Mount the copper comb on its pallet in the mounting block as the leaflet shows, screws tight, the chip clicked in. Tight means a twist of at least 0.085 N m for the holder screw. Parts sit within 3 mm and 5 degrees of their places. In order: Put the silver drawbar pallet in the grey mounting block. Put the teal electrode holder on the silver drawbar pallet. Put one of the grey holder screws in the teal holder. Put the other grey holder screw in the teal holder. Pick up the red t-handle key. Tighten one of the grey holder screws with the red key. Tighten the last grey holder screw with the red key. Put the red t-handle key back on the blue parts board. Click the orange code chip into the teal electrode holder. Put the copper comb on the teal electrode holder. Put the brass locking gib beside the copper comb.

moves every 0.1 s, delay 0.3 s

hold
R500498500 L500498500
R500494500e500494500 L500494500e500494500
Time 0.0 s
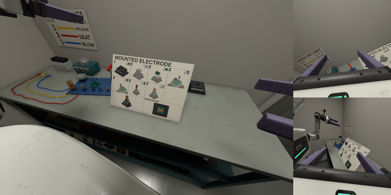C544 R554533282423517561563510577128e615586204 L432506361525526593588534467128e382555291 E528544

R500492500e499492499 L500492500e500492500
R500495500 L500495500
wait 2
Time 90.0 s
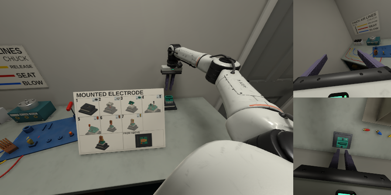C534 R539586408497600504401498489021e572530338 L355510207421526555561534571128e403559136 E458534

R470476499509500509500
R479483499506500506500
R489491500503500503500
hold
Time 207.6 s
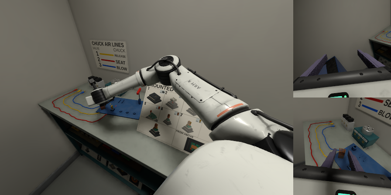C534 R423601386457557570585500552049e521533335 L355511207421527555561534571128e403560136 E458534

hold
hold
R498506504
R495513508
R494516509
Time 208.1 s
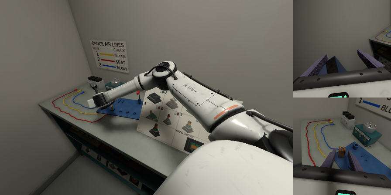C534 R422604387457557570585500553049e520535335 L355511207421526555561534571128e403560136 E458534

R495515509500501500500
R496513508e490507495
R497510506e492504496
R498505503e497505499
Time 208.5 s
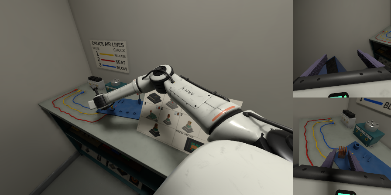C534 R420609390457557570585500553049e517539334 L355511207421526555561534571128e403560136 E458534

Re500503500
hold
R500500500500500500460
R500500500500500500460
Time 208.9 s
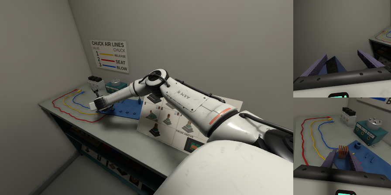C534 R419613392457557570585500552049e514542333 L355511207421526555561534571128e403560136 E458534

R500500500500500500460
R500500500500500500460
R500500500500500500490
R500500500500500500490
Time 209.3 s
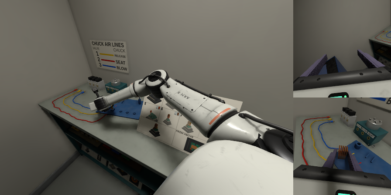C534 R419613393457557570586500552032e514542333 L355511207421526555561534571128e403560136 E458534

R500500500500500500490
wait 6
R501500501
hold
hold
R501489501
R501477501
R500462500500499501500
R503454499
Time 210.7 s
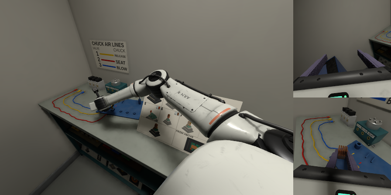C534 R419613393457557570585500552032e514542333 L355511207421526555561534571128e403560136 E458534

R510452500498498503500e522469506
R516453500496497505500
R521454501496496506500
R523455501495496506500
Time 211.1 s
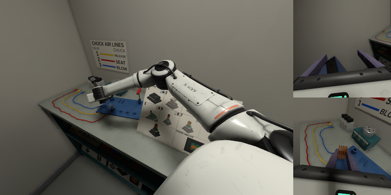C534 R421594393455558568585503553032e522530335 L355511207421526555561534571128e403560136 E458534

R523455501495496506500
R522454501495496507500e539484501
R522456500495496507500e535486499
R521459500496496506500e532490498
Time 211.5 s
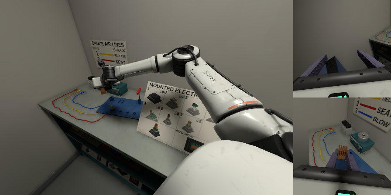C534 R431575393446558561580514558032e540521338 L355511207421526556561534571128e403560136 E458534

R516468500497497504500
R510477500498498503500
R505488500499499502500
hold
